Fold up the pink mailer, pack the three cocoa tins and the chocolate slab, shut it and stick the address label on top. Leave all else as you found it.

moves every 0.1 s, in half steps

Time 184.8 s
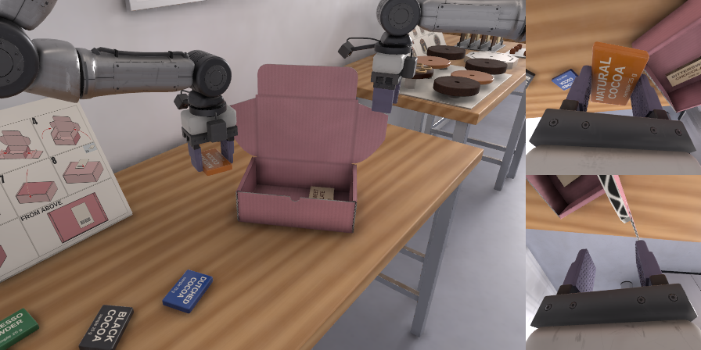C529 R562575461499600498541502591056e644524452 L474596438500600500589500545054e411529390

R510496551500464500500 L563520539500536500500
R508496547500466500500 L565524539500536500500
R506496531500478500500 L565526539500536500500
L563526539498538500500
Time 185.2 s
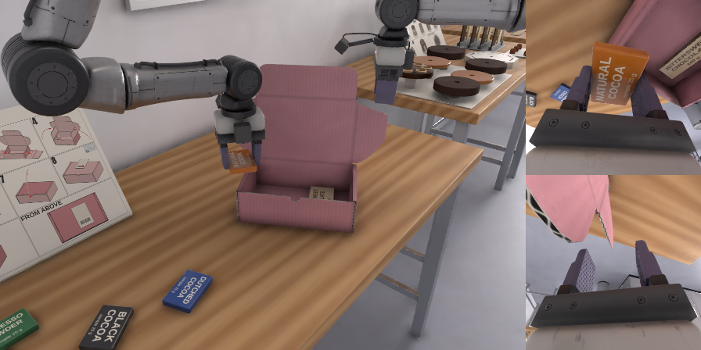C529 R564574470500600498520502598056e645521463 L486600446500600500597500522054e422539401

L563526537498538500500e545532564
L563526539500536498500e547528564
L563526541500536498500e549526560
L559524537500534500500e548520556
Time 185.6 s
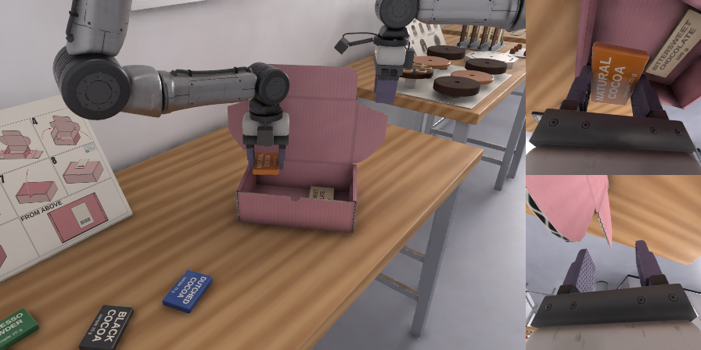C529 R564574471500600498518502598056e645522463 L501607455500600500600500491054e433546414

L538514523500520500500
L513504507
hold
hold
